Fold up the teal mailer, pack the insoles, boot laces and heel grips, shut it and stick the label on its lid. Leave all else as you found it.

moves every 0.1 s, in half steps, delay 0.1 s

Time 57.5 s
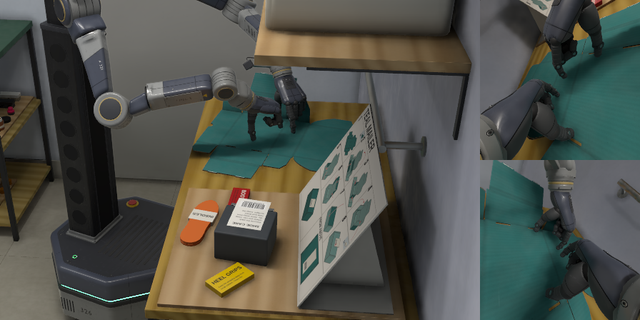C529 R521729701515598509584482551052t515501625i515592625m506544574r490541566l478539559e418700671 L536735725500600499456501590052t515499624i515407626m506457574r490459566l478461559e499679822

Lt501498500
Li500501500
hold
hold
L496518504
Lt501497501
Li500502501
hold
hold
hold
Li500502500
Lt501496501
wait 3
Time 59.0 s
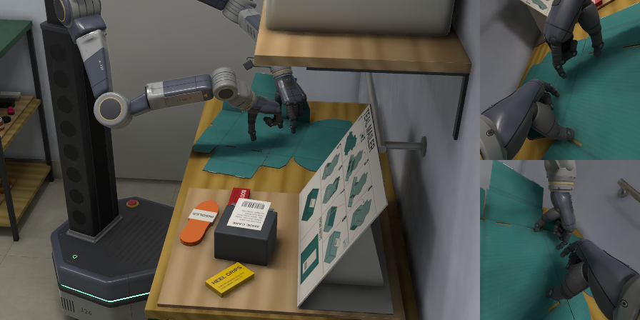C529 R521729701515598509584482551052t515501625i515592625m506544574r490541566l478539559e418700671 L536735725500600500456500590053t515500625i515407625m506457574r490459566l478461559e499679822

Li501503500
Lt502495500
hold
Li500503501
Lt501495500
hold
Li500504501
Lt501495501
Lt501494501
hold
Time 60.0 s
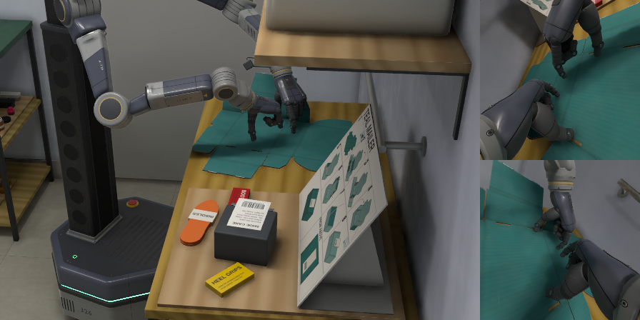C529 R521729701515598509584482551052t515501625i515592625m506544574r490541566l478539559e418700671 L536735725500600500456501590053t515500624i515407625m506457574r490459566l478461559e499679822

Li500504500
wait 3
Lt501493501
Li500505501
hold
R501500494
R508500466498498504500 L496518504502496501500
R517502435497496505500 L496518504502494501500
R521504423496496504500
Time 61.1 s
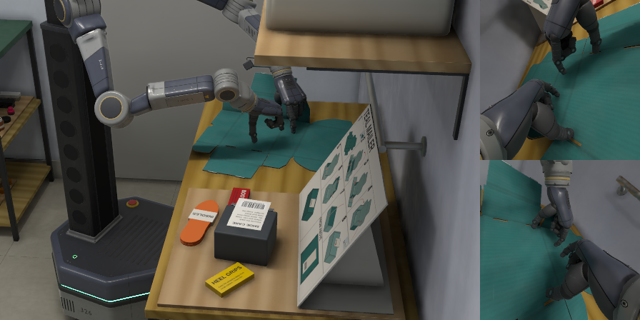C529 R523729694513599508584485552052t515501625i515592625m506544574r490541566l478539559e421697669 L536735725500600500454501589052t514499624i515407626m506457574r490459566l478461559e499679822

R518506420496498503500 Li500506500
R514514420498498504500 Lt503492501
R511520420
R507524423
R506524429 Lt504492500
